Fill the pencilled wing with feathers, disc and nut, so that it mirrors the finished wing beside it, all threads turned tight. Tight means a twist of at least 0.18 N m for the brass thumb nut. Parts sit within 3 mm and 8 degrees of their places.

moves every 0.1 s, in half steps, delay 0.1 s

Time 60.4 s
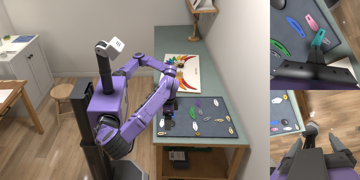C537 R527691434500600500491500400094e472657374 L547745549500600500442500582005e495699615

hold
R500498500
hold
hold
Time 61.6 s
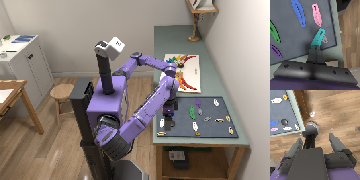C537 R527691434500600500491500400094e471657374 L548745561500600500408500540005e488699618

L508500584500398500500
L507500586500396500500
L505500585500396500500
L505500585502396501500
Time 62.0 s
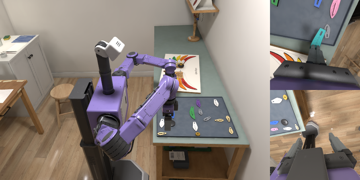C537 R527691434500600500491500400094e471657374 L549745573500600500400500493005e481699621

L505500585502396501500
L507500586502396501500
L507500586500396500500
L507500586501396498500
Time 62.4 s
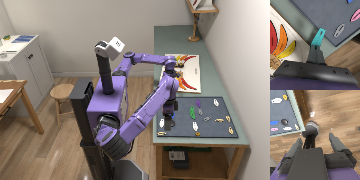C537 R527691434500600500491500400094e471657374 L550745586500600500420500441005e475699622

L507500586501396498500
L507500586500396500500
L505500585500396500500
L505500585500396500500
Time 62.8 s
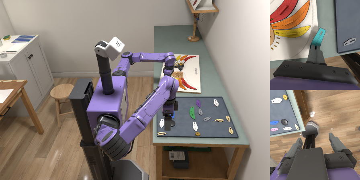C537 R527691434500600500491500400094e471657374 L552745599500600499464500407005e471699623

L505500585502396501500
L507500586502396501500
L507500586502396501500
L507506581500400500500
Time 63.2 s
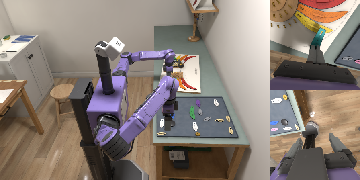C537 R527691434500600500491500400094e471657374 L553745613500600500519500402005e470699623

L505512576501406498500
L505524567501416498500
L504532560502428501500
L504544546502444501500
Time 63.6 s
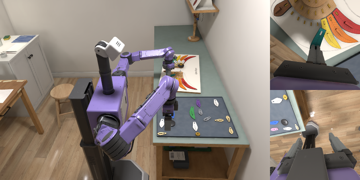C537 R527691434500600500491500400094e471657374 L554748624500600500562500421005e470700623

L504548533502460501500
L502546519500476500500
L500536509
hold
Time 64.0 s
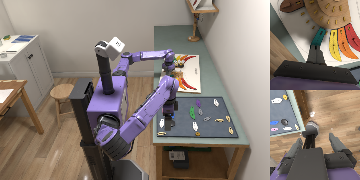C537 R527691434500600500491500400094e471657374 L554755628499600500575500433005e471700623

hold
L500504500
hold
hold
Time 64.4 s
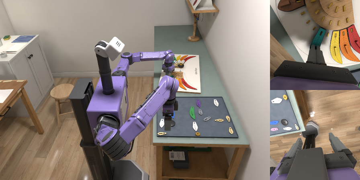C537 R527691434500600500491500400094e471657374 L554756628500600500575500434005e470700623

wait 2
L500504500
L501508498
L501510498500498500500
L500512500
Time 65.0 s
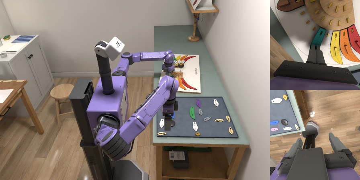C537 R527691434500600500491500400094e471657374 L554757628500600500575500434005e471700623

hold
hold
hold
hold
L500500500500500500511
